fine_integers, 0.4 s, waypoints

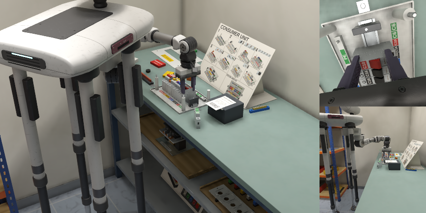R 510 -208 71, 0 0 -100, -86 51 0, 44. Base. Camera -1208 -1036 1077, 75 43 -50, 48 -87 -3
50975,-20845,7054,15477,-27305,53,4412,0,0,0

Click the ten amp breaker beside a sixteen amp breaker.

51060,-20790,7154,15618,-27217,-1,5712,-4,-4,1
